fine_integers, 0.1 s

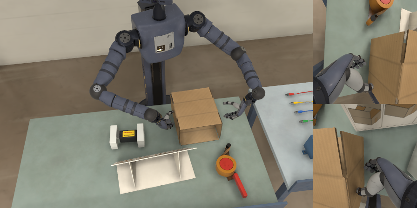R 449 -96 881, -48 79 -37, 39 -19 -90, 65, tips 15 7 124, 21 87 125, 4 87 125, -12 87 121, -28 89 109. L 523 227 886, -66 -64 -38, -56 8 83, 65, tips 15 -7 124, 21 -87 126, 4 -87 125, -12 -88 122, -27 -89 109. Base. Camera 1351 -486 2273, -59 20 -79, 37 93 -4
44908,-9554,88110,-18146,-7406,2019,6507,1475,674,12437,2077,8677,12489,398,8686,12513,-1249,8731,12144,-2787,8918,10926,52333,22661,88558,15928,-11625,-2234,6470,1493,-700,12442,2097,-8663,12559,405,-8677,12501,-1239,-8754,12154,-2739,-8944,10879,0,0,0

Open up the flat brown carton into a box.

44930,-9600,87591,-17335,-6000,2536,6506,1486,725,12441,2078,8693,12489,401,8642,12514,-1246,8747,12186,-2697,8953,10867,51912,20957,87763,15846,-11389,-2679,6474,1486,-686,12441,2115,-8620,12558,406,-8693,12503,-1244,-8722,12160,-2740,-8931,10883,1,0,4
